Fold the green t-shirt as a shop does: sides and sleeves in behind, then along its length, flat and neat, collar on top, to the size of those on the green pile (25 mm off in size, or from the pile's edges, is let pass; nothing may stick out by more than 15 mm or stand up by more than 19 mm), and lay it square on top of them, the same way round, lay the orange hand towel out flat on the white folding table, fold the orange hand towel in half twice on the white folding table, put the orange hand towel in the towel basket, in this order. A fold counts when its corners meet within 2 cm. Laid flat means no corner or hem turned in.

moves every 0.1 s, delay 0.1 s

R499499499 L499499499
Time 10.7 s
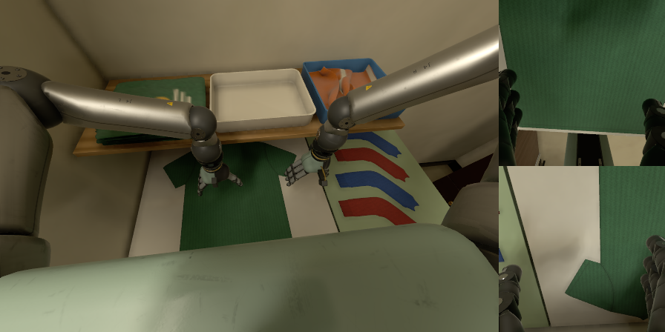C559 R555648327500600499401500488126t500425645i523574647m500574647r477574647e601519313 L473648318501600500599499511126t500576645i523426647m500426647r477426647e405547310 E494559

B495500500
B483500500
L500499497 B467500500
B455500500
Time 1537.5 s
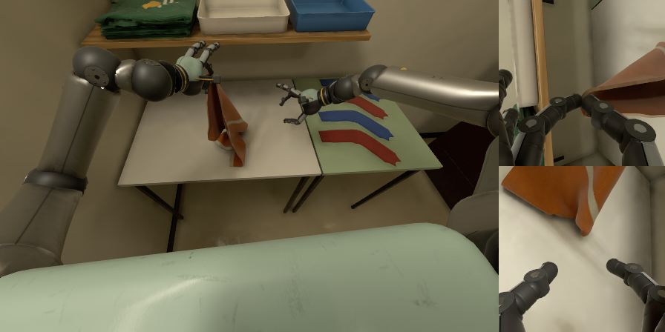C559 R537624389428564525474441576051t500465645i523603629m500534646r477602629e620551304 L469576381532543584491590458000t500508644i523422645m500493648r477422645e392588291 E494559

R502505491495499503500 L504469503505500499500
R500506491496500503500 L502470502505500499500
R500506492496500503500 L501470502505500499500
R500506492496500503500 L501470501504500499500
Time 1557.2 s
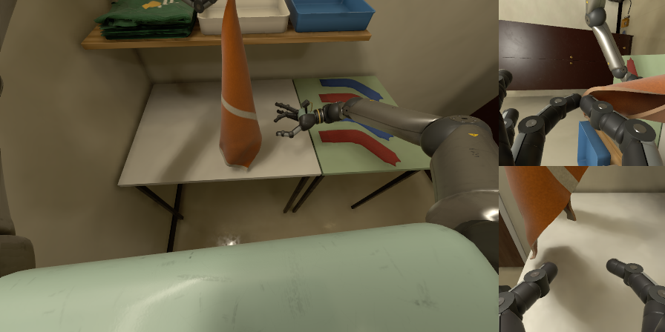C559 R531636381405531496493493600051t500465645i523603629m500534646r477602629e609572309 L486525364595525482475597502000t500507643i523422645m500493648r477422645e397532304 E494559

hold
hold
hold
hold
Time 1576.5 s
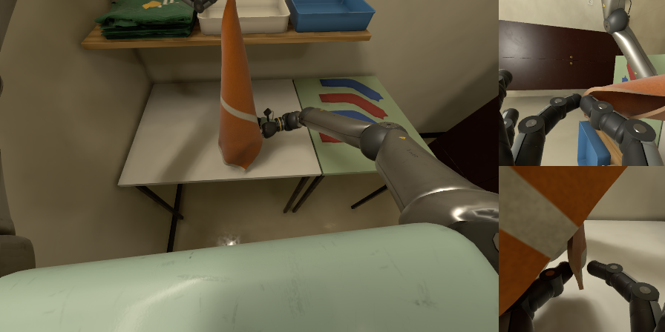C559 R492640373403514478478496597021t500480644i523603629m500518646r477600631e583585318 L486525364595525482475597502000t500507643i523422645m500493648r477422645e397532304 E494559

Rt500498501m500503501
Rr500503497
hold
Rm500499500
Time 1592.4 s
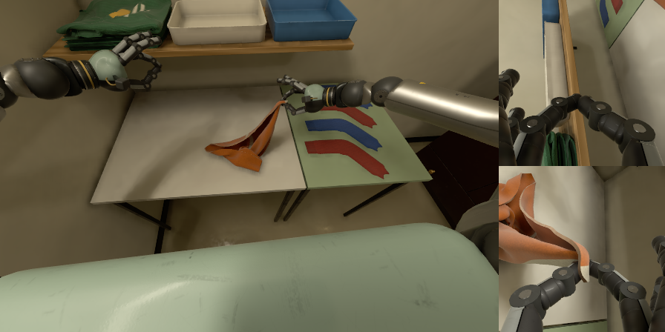C559 R534609388424547546486420558000t500496642i523578645m500507648r477588641e630555291 L432570374565528571483596479000t500505642i523430648m500495647r477430648e358566253 E494559

R507487500508507497500 L495514503500492500500t500504501i500490496m500502499r500490496
R505487500508506497500 L496513503500492500500i500484493r500484494
R505488501508506498500 L496512503500492500500i500484493r500484493
R504489501508506498500 L497512503500492500500i500488494r500488494
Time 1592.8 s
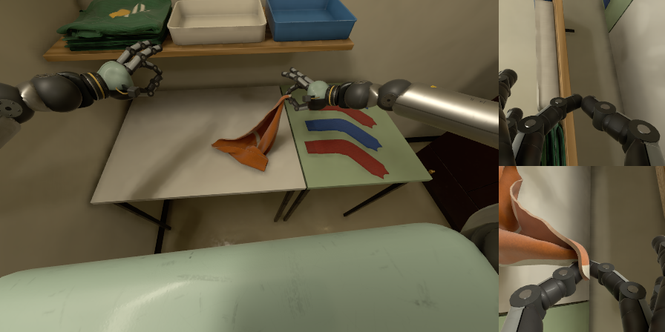C559 R537604388431543558487414549000t500496642i523578645m500507648r477588641e633555287 L430576376556528578486596476000t500509642i523421644m500494647r477421644e358568251 E494559

R504489501508506498500 L498511503501493500500t500489494i500491495m500519488r500491495
R503489500507506497500 L498512503500493500500t500478486i500497498m500534473r500496498
R502490501507506498500 L497511503500493500500t500475483i500506503m500537468r500506503
R502490501507506498500 L498510503501493500500t500482489m500529478r500507504
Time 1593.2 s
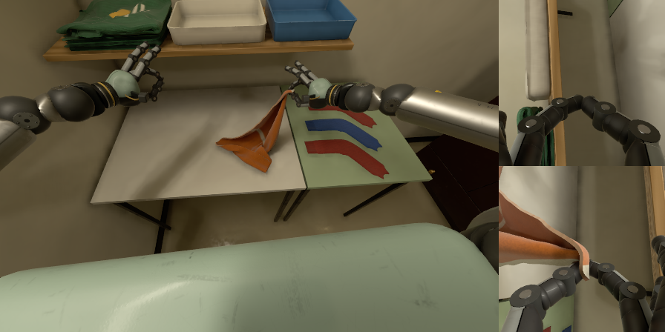C559 R539600389438540567488410542000t500496642i523578645m500507648r477588641e634554286 L429581378548528583488596475000t500507641i523411639m500496645r477411639e358570251 E494559

R503491501507507498500 L498509504501494500500t500513503i500485489m500493503r500485489
R502491502507507499500 L499508504501494500500t500511503
R502492502506506499500 L499508504501494500500t500511503i500483488r500484488
R502492502506506499500 L499508505501494500500t500508502m500497502
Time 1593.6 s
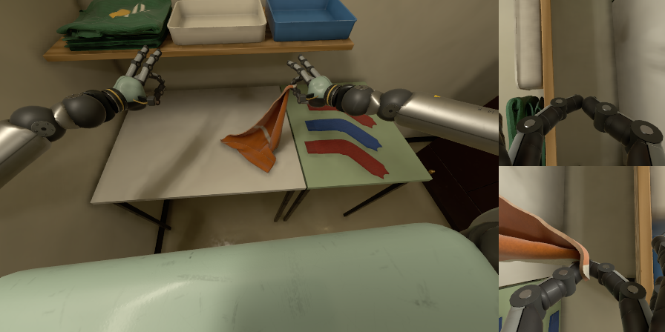C559 R540596391446534577490406534000t500496642i523578645m500507648r477588641e634555285 L428586380540527588491596475000t500512641i523405635m500494646r477403634e359573251 E494559

R501492502506506499500 L498508505501494500500m500501500
R500492502506506499500 L499508504501495500500t500503501
R501492503506506499500 L499507505502495500500t500506501m500502499
R501493502505506499500 L499506505502495500500t500493497i500502502m500519490r500502502
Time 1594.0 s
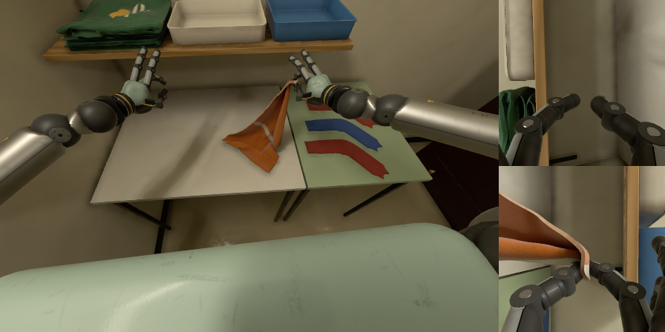C559 R540593392453528584491404526000t500496642i523578645m500507648r477588641e634556285 L427589383532525591493597475010t500519643i523398629m500491648r477398629e361576253 E494559

R500496501 L499504502t500479490i500505504m500535475r500505504
L499501500500499500500t500470483i500506505m500541464r500506505
R500499499501500500500 Lt500477487i500506505m500529475r500506505
Lt500484492i500506505m500521485r500506505
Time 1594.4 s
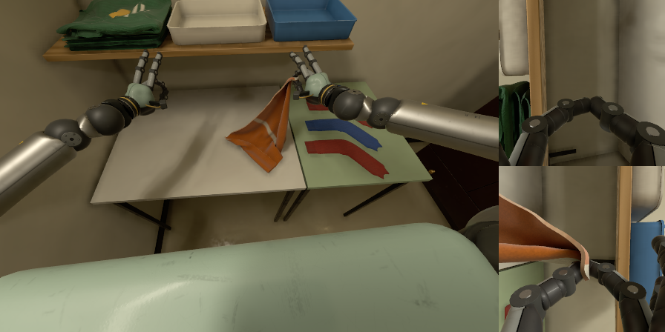C559 R541591394458524587491403523000t500496642i523578645m500507648r477588641e633557286 L426591385528524593494597476000t500515641i523402633m500504640r477402633e362579254 E494559

Lt500490495i500507505m500513491r500507505
Lt500497498i500507505m500505497r500507505
Lt500504501i500507504m500496502r500507504
L501499499t500508502i500507504m500491504r500507504
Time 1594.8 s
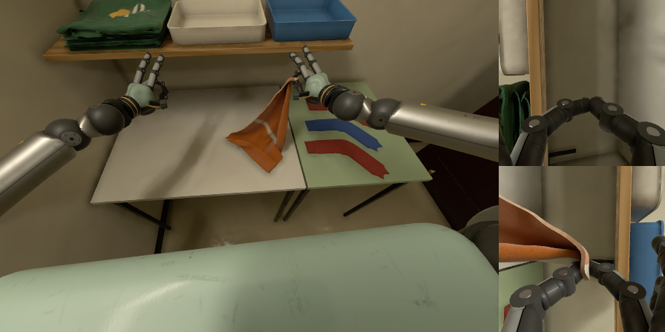C559 R541591394458524587491403522000t500496642i523578645m500507648r477588641e633557286 L426591385528524593494597476000t500516641i523409638m500503641r477409638e362579254 E494559

L502499499i500507504m500491504r500507504
Lt500499500i500502501m500502499r500502501
Lt500483493i500499499m500523485r500499499
L500499499t500471485i500499500m500537469r500499500
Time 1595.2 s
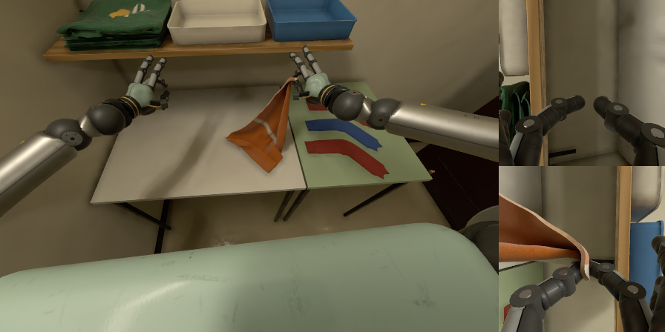C559 R541591394458524587491403522000t500496642i523578645m500507648r477588641e633557286 L427591385528524593494597476008t500522643i523416642m500496644r477416642e362579254 E494559

Lt500474486i500503501m500532473r500503501
Lt500482491i500507504m500522483r500507504
Lt500488494m500515490
Lt500495498i500507503m500507496r500507503
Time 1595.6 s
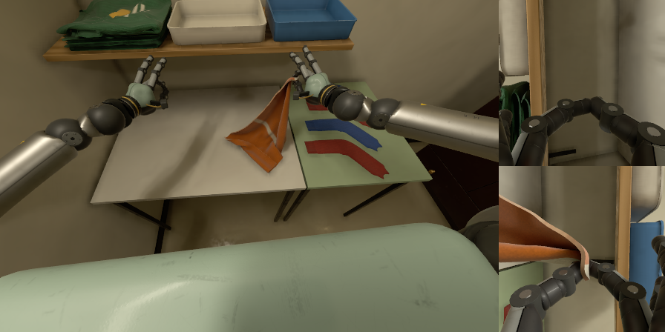C559 R541591394458524587491403522000t500496642i523578645m500507648r477588641e633557286 L427591385528524593494597476000t500515641i523418643m500504640r477418643e362579254 E494559

Lt500501500i500507503m500498501r500507503
Lt500508502i500507503m500489505r500507503
Li500499500m500490505r500499500
Lt500502500i500491496m500498501r500491496
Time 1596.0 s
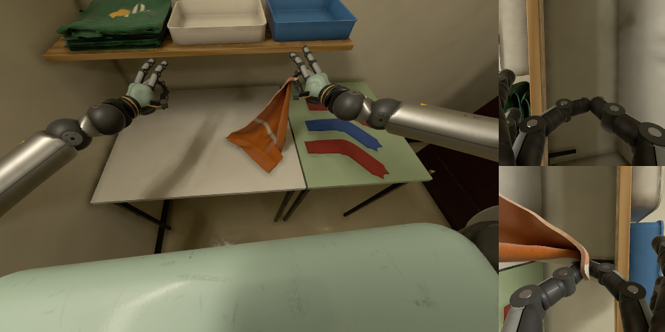C559 R541591394458524587491403522000t500496642i523578645m500507648r477588641e633557286 L427591385528524593494597476000t500518642i523426647m500501641r477426647e362579254 E494559

Lt500486494i500488494m500520487r500488494
Lt500473487i500492496m500536471r500492496
Lt500473486i500499499m500533472r500499499
Lt500477488i500503502m500528477r500503502
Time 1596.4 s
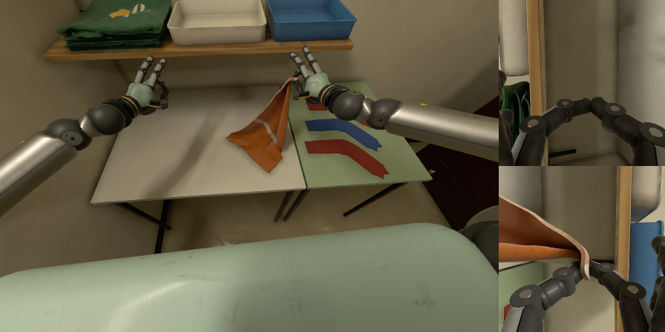C559 R541591394458524587491403522000t500496642i523578645m500507648r477588641e633557286 L427591385528524593494597476000t500516640i523416642m500504639r477416642e362579254 E494559

Lt500482491i500507503m500522483r500507503
Lt500489495i500507503m500515490r500507503
Lt500495498i500507503m500507496r500507503
Lt500502500i500507503m500499501r500507503
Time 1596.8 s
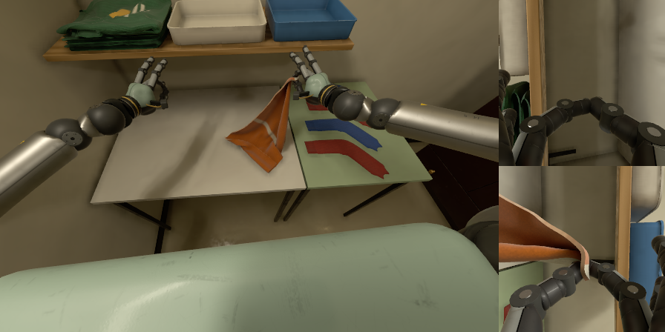C559 R541591394458524587491403522000t500496642i523578645m500507648r477588641e633557286 L427591385528524593494597476000t500515641i523423645m500504639r477423645e362579254 E494559

Lt500508502i500507503m500490505r500507503
Lt500509502i500500499m500489505r500499500
Lt500507502i500491496r500491496
Lt500492497i500485493m500513493r500486493
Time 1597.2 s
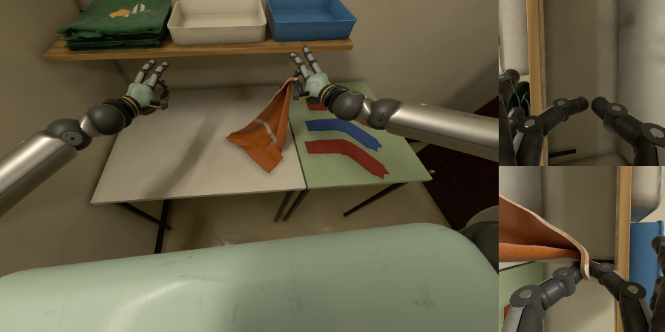C559 R541591394458524587491403522000t500496642i523578645m500507648r477588641e633557286 L427591385528524593494597476006t500521642i523429648m500497643r477428648e362579254 E494559

Lt500477490m500532478
Lt500470485i500496498m500538469r500496498
Lt500476488i500503501m500527477r500502501
Lt500482491i500507504m500520484r500507503
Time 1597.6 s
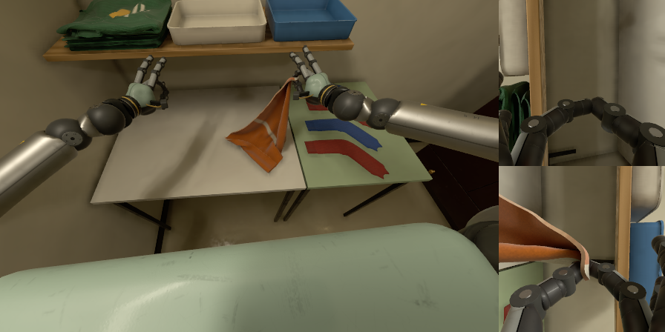C559 R541591394458524587491403522000t500496642i523578645m500507648r477588641e633557286 L427591385528524593494597476000t500516640i523415642m500505638r477416642e362579254 E494559

Lt500489495i500507503m500513491r500507503
Lt500495498i500507503m500505497r500507503
Lt500502501i500507503m500497502r500507503
Lt500509503i500507503m500489506r500507503
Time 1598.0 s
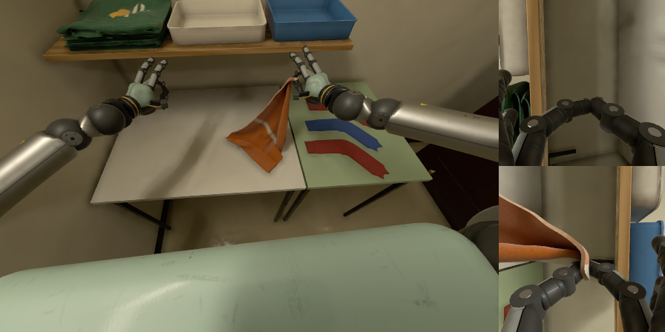C559 R541591394458524587491403522000t500496642i523578645m500507648r477588641e633557286 L427591385528524593494597476000t500516641i523423645m500504639r477423645e362579254 E494559

Li500499500m500488506r500499500
Lt500501500i500491496m500499501r500491496
Lt500484493i500487494m500522485r500487494
Lt500471485i500492496m500538469r500492496
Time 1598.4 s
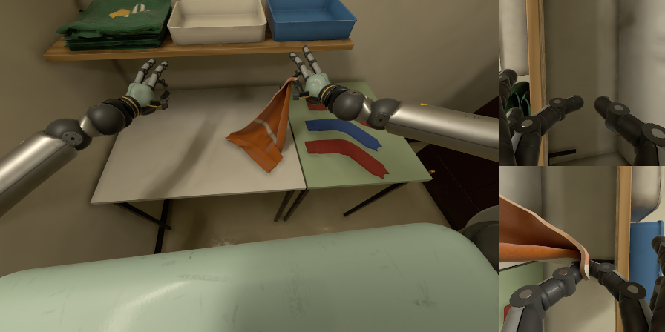C559 R541591394458524587491403522000t500496642i523578645m500507648r477588641e633557286 L427591385528524593494597476011t500523643i523424646m500494644r477424646e362579254 E494559

Lt500473486i500499499m500533472r500499500
Lt500482491i500507503m500522484r500507503
Lt500488495m500514491
Lt500495498i500507503m500506497r500507503
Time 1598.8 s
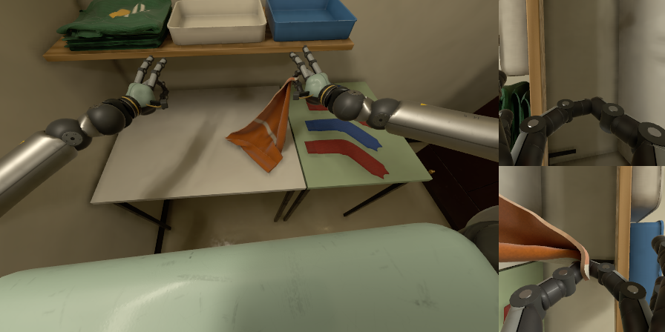C559 R541591394458524587491403522000t500496642i523578645m500507648r477588641e633557286 L427591385528524593494597476000t500516641i523419643m500505638r477418643e362579254 E494559

Lt500501501i500507503m500498502r500507503
Lt500508503i500507503m500489506r500507503
Lt500508502i500499500m500489505r500499500
Lt500505502i500491496m500492504r500491496
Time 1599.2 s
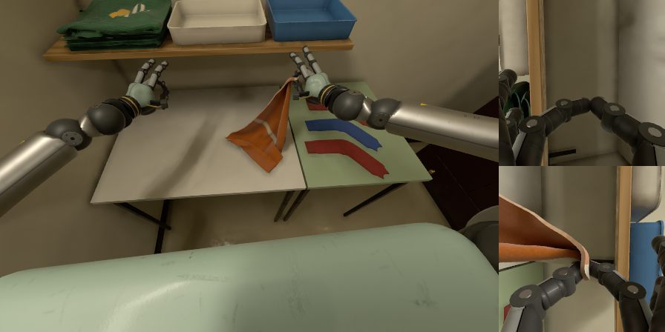C559 R541591394458524587491403522000t500496642i523578645m500507648r477588641e633557286 L427591385528524593494597476003t500519642i523428647m500499643r477428647e362579254 E494559

Lt500491497i500486493m500513493r500486493
Lt500477490m500531479
Lt500470484i500496498m500539468r500496498
Lt500476486i500502501m500529475r500502501
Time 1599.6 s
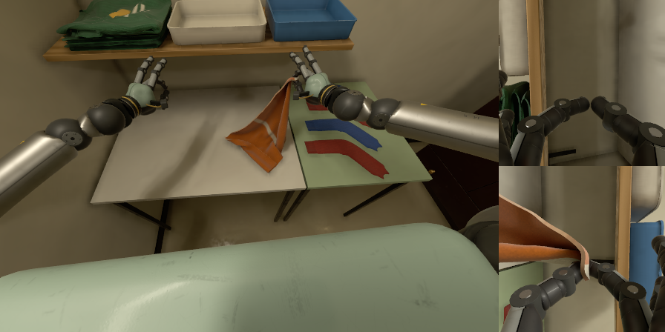C559 R541591394458524587491403522000t500496642i523578645m500507648r477588641e633557286 L427591385528524593494597476000t500516641i523416641m500504639r477416641e362579254 E494559

Lt500477487i500504502m500527477r500504502
Lt500483490i500507503m500521483r500507503
Lt500489494i500507503m500514490r500507503
Lt500495498i500507503m500506496r500507503
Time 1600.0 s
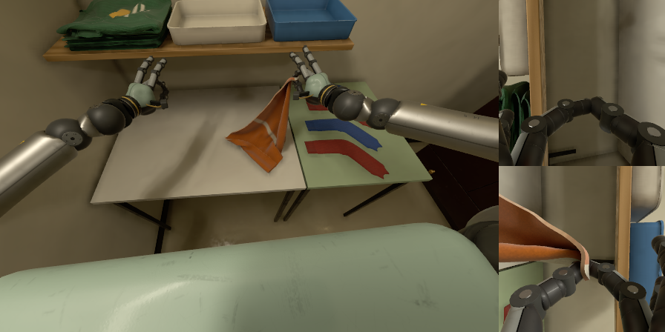C559 R541591394458524587491403522000t500496642i523578645m500507648r477588641e633557286 L427591385528524593494597476000t500516641i523421644m500505639r477420644e362579254 E494559

Lt500502500i500507503m500497501r500507503
Lt500508503i500507503m500488506r500507503
Lt500509503i500499500m500488506r500499500
Lt500503502i500490496m500496503r500490496
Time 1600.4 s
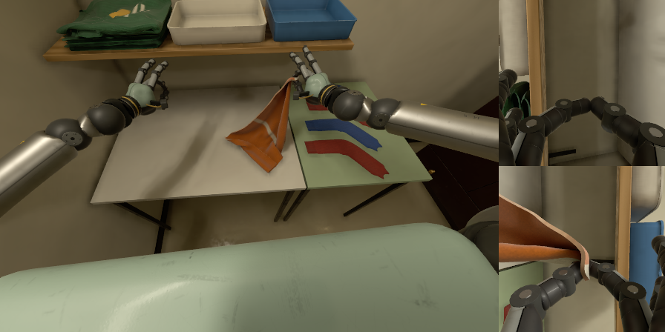C559 R541591394458524587491403522000t500496642i523578645m500507648r477588641e633557286 L427591385528524593494597476000t500518641i523427647m500501641r477427647e362579254 E494559

Lt500486494i500486494m500519488r500486494
Lt500472486i500490495m500536472r500490496
Lt500471485i500498499m500535470r500498499
Lt500480490i500507503m500523482r500507503
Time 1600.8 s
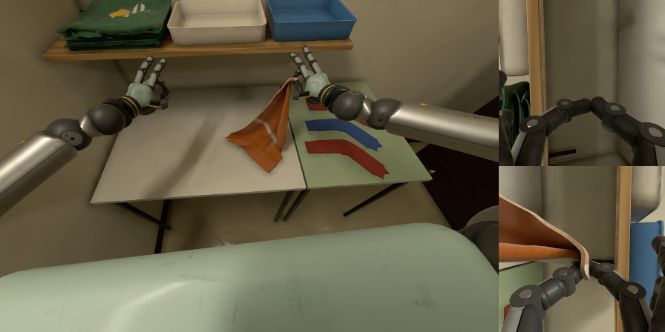C559 R541591394458524587491403522000t500496642i523578645m500507648r477588641e633557286 L427591385528524593494597476000t500516641i523416642m500505638r477415642e362579254 E494559

Lt500487494m500516490r500507504
Lt500494497i500507503m500508496r500507503
Lt500500499i500507503m500500501r500507503
Lt500507502i500507503m500491505r500507503
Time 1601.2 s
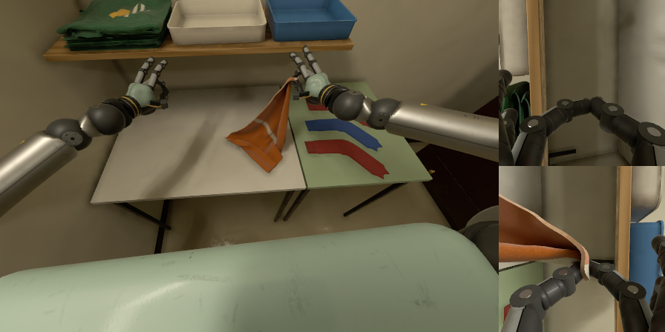C559 R541591394458524587491403522000t500496642i523578645m500507648r477588641e633557286 L427591385528524593494597476000t500516641i523423645m500504639r477423646e362579254 E494559

Lt500508503i500501501m500489506r500501500
Li500492497r500493497
Lt500494498i500486494m500509495r500487494
Lt500479491i500488494m500529480r500488494
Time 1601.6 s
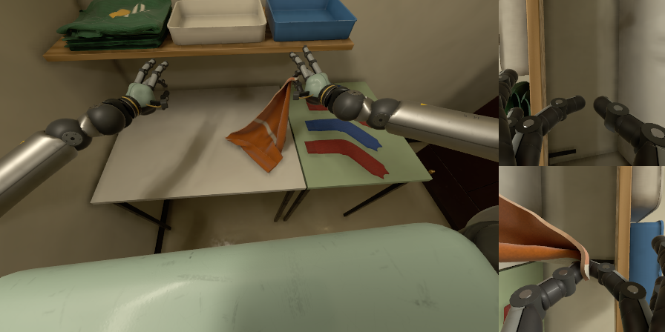C559 R541591394458524587491403522000t500496642i523578645m500507648r477588641e633557286 L427591385528524593494597476011t500523643i523423646m500494645r477424646e362579254 E494559

Lt500469484i500496498m500539467r500495497
L501501499499499499500t500475486i500501500m500529474r500501500
L505509498496497499500t500485492i500497498m500515487r500497498
L510517498492494498500t500503500i500488492m500488503r500487492
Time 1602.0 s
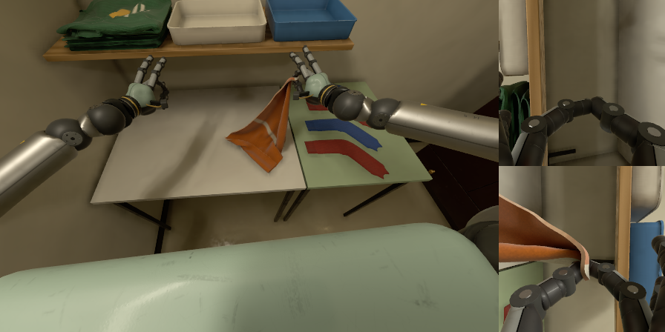C559 R541591394458524587491403522000t500496642i523578645m500507648r477588641e633557287 L427592385527525593496597475000t500516641i523416642m500505639r477417642e363580255 E494559

R501499499 L512521498489493497500t500516504i500484489m500467508r500484489e509506517
L513523499488493497500t500518504i500485489m500465508
L512523499488492497500t500514504i500491493m500474506r500491493
L513524498487492497500i500495496m500489501r500495496
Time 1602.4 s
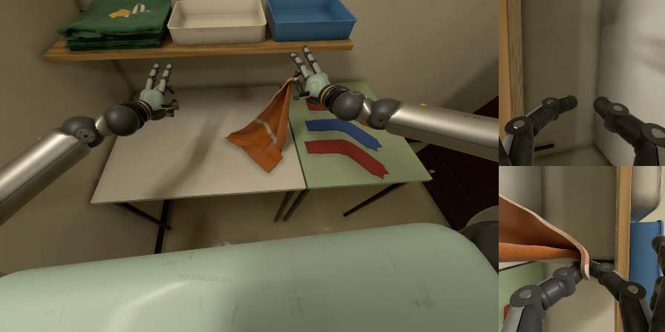C559 R541591394458524588491403522000t500496642i523578645m500507648r477588641e633557286 L431601385520537591502592462026t500525643i523402633m500481645r477403633e366582260 E494559

L513522499487492497500t500501500m500498500
L514523500486492497500t500499500r500499499
L514524500485491497500m500501500
L514524500485490497500t500498500m500502500
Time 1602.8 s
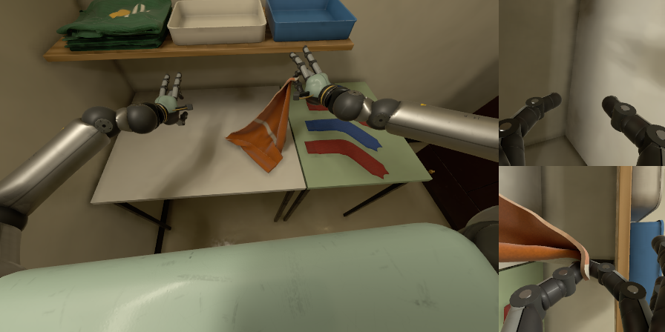C559 R541591394458524588491403522000t500496642i523578645m500507648r477588641e633557286 L438614385511556582513581443042t500531645i523397629m500471647r477398629e375588273 E494559

L515523500485490496500
L515523501485490495500
L515523501488488492500m500501500
L515523501490486490500t500499500e526508518
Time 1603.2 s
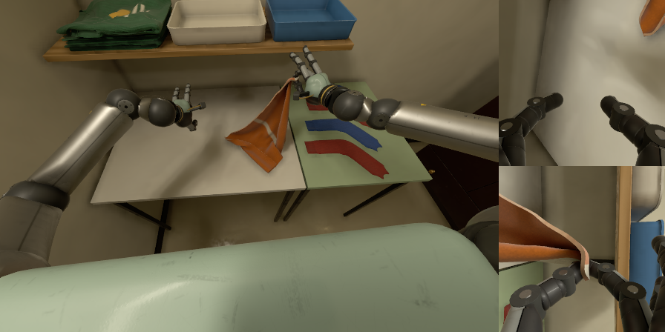C559 R541591394458524588491403522000t500496642i523578645m500507648r477588641e633557286 L443623385505570571526568431039t500529645i523397629m500472647r477398629e385591283 E494559

R499498498 L515523501492486490500m500501500e524508515
L515521502492486490500t500499500m500501500
L515522502492485489500
L514520504493485489500
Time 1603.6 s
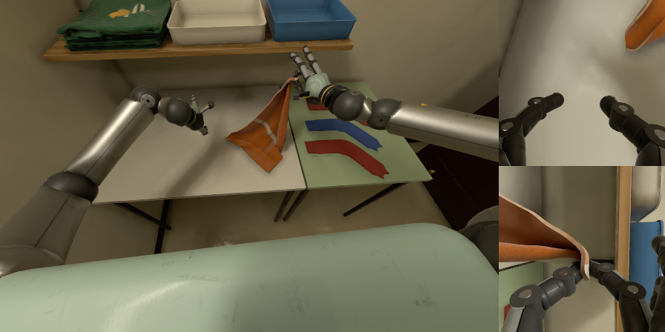C559 R541591393458524587491403522000t500496642i523578645m500507648r477588641e633557286 L450634386503579561550552431038t500529645i523397629m500473647r477398629e396595289 E494559

L513519504493486489500
L512517504493487490500
L512516503493488490500
L511515503494488491500
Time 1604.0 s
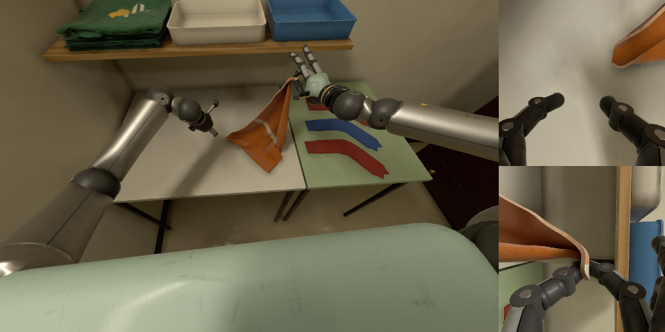C559 R541591393458524588491403522000t500496642i523578645m500507648r477588641e633557286 L456643388504585553571535439037t500528645i523397629m500474647r477398629e405598293 E494559

L510514504494489491500
L510513504494489491500
L510511504495489492500
L509510505495489492500
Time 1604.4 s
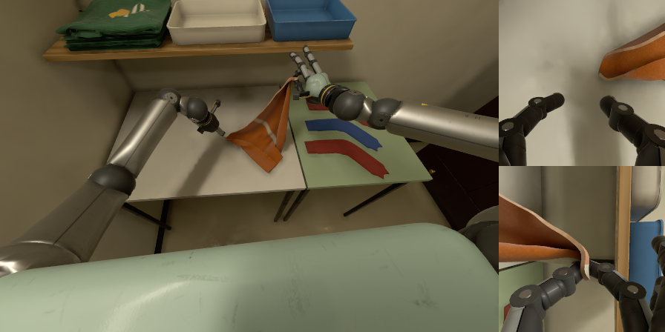C559 R541591393458524587491403522000t500496642i523578645m500507648r477588641e633557286 L461649390508589545584518450037t500528645i523397629m500474647r477398629e413600295 E494559

L508509504495490493500e520503504
L508507503495491493500e521505502
L505505501e514503501
hold
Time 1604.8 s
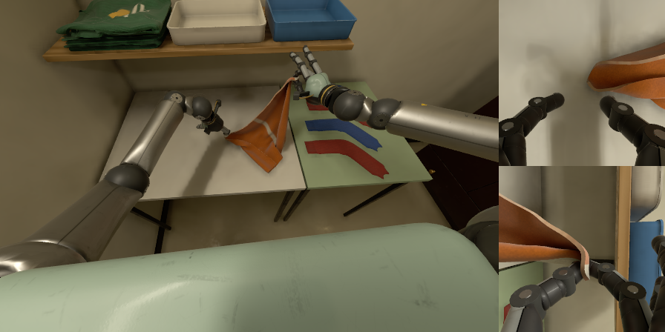C559 R541591393458524588491403522000t500496642i523578645m500507648r477588641e633557286 L465654392512591539592505462037t500528645i523397629m500474647r477398629e421601297 E494559

hold
L499499498500500500500
hold
hold
L500500501500499500500
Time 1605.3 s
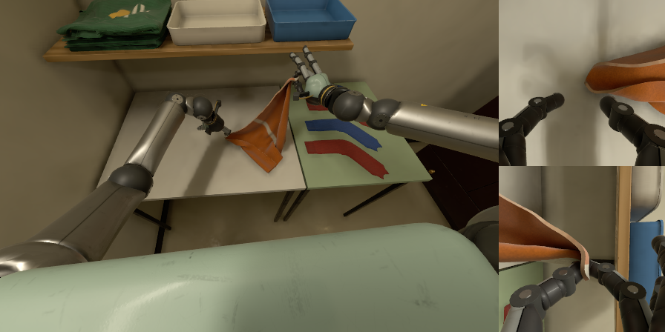C559 R541591393458524587491403522000t500496642i523578645m500507648r477588641e633557286 L465655393512591539593503463037t500528645i523397629m500474647r477398629e422602297 E494559

L501502502499498500500
L502503502498498500500e509499503
L502503502498498500500e510499503
L501504501498498500500e508498503
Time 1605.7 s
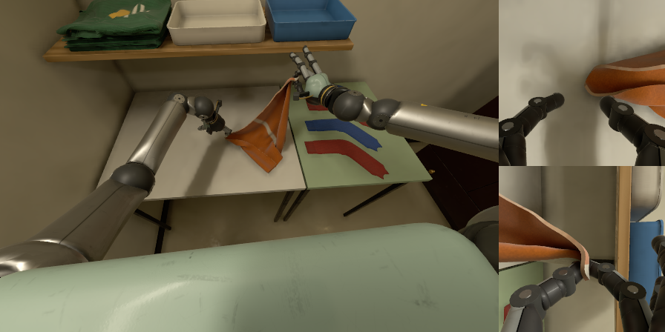C559 R541591393458524587491403522000t500496642i523578645m500507648r477588641e633557286 L466656394511592537594503466037t500528645i523397629m500474647r477398629e426601298 E494559

L501503501499498500500e507497504
L501503501499498500500e506497503
L501503501498498500500e506496504
L501504501498498499500
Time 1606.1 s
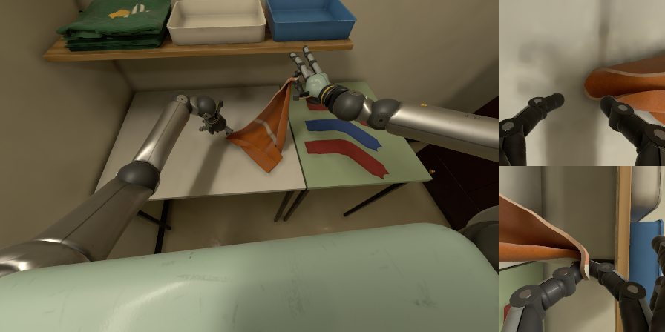C559 R541591393458524587491403522000t500496642i523578645m500507648r477588641e633557286 L466658395510593535595502468037t500528645i523397629m500474647r477398629e427601299 E494559

L501504501498498499500
L500504501499498500500
L500504501499498500500
L500504501499498500500
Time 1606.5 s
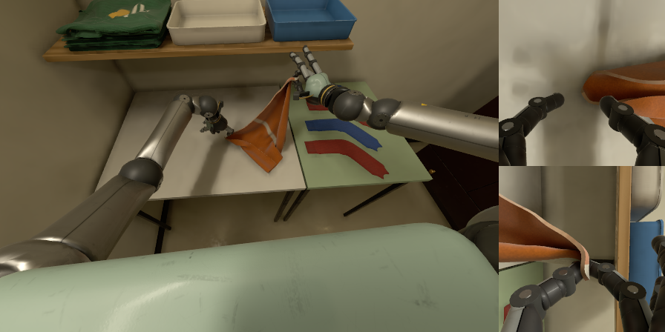C559 R540591393458524587491403522000t500496642i523578645m500507648r477588641e633557286 L467661396509594533596501471037t500528645i523397629m500474647r477398629e430599300 E494559

L501504501498497500500
L501504500
L500504500499498500500
L499505499499499500500
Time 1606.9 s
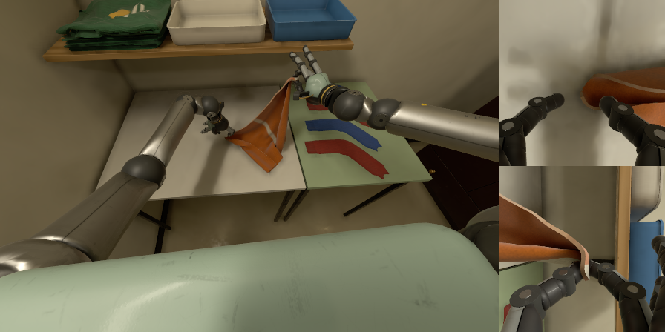C559 R540591393458524587491403522000t500496642i523578645m500507648r477588641e633557286 L467663397508595531597500474037t500528645i523397629m500474647r477398629e432598302 E494559

L500504499
L500504500499500500500
L500504500499499500500
L500504499
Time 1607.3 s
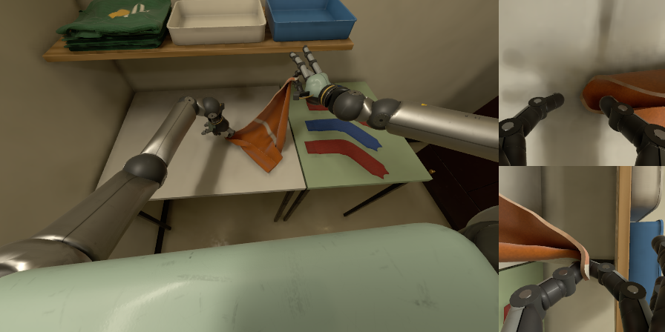C559 R541591393458524587491403522000t500496642i523578645m500507648r477588641e633557286 L468665397508595529597499475037t500528645i523397629m500474647r477398629e433596303 E494559

L500504499
L500504499499500500500
L500504499
L499505499
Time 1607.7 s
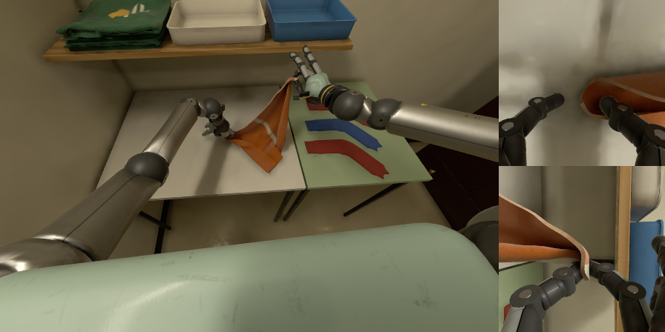C559 R540591393458524587491403522000t500496642i523578645m500507648r477588641e633557286 L468667397508596528597499476037t500528645i523397629m500474647r477398629e434596303 E494559

L499505499500499501500
L499504499
L499504499
L499504499499500500500
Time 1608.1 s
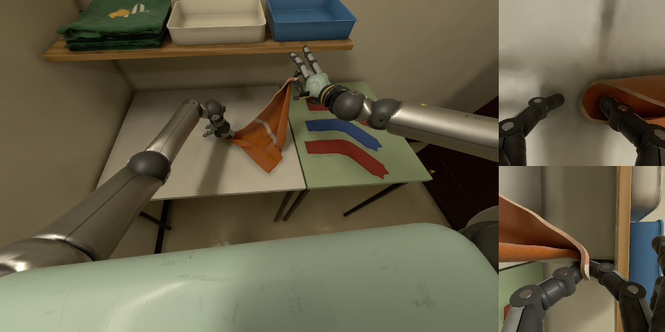C559 R540591393458524587491403522000t500496642i523578645m500507648r477588641e633557286 L468670398507596527597500477037t500528645i523397629m500474647r477398629e435595303 E494559

hold
hold
hold
hold
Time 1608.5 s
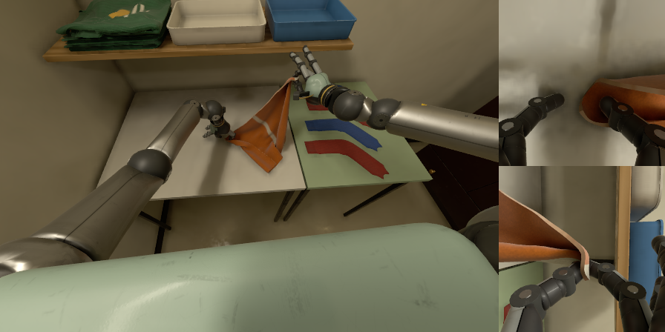C559 R540591393458524587491403522000t500496642i523578645m500507648r477588641e633557286 L468671398507596526597500476037t500528645i523397629m500474647r477398629e436594304 E494559

hold
Lt500499501
hold
hold
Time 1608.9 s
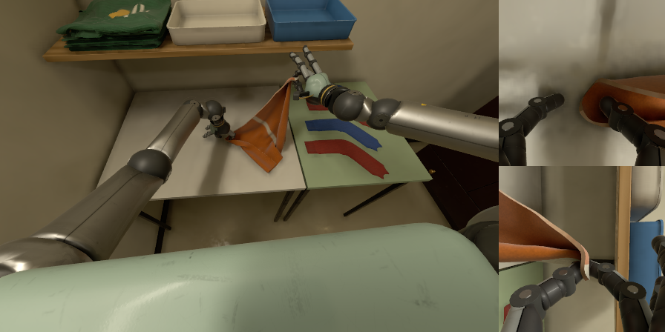C559 R540591393458524587491403522000t500496642i523578645m500507648r477588641e633557286 L468671398507596526597500477037t500528645i523397629m500474647r477398629e436594304 E494559

hold
hold
hold
hold
